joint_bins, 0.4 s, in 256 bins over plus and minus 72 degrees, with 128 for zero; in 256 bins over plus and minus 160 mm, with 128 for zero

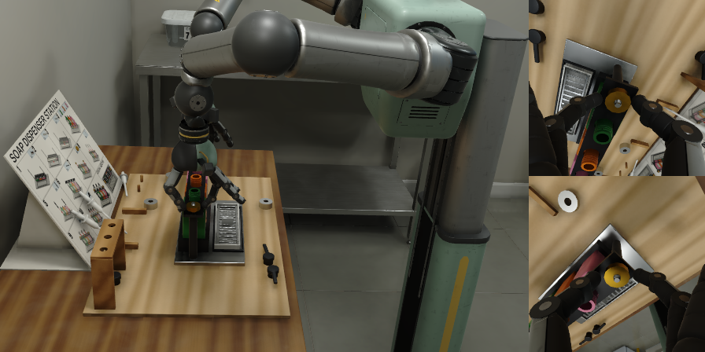R joints 111 23 -124 106 -61 12 -61, 505 -123 156, 0 0 -100, -64 -77 0, 36, tips 0 -28 145, 23 98 134, 0 26 146, -23 96 134. L joints 104 28 -113 105 -71 7 3, 504 127 154, 0 0 -100, 96 28 0, 33, tips 0 26 145, 23 -98 133, 0 -24 146, -23 -100 132. Torso joints 837. Base. Camera 455 1258 764, -8 -90 -43, -100 6 6

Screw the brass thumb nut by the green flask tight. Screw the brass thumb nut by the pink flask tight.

136 122 115 129 142 133 41 58 128 132 128 128 130 126 128 124 128 128 130 126 128 128 128 128 128 128 152 22 128 124 127 128 129 129 128 135 126 128 130 130 129 128 128 128
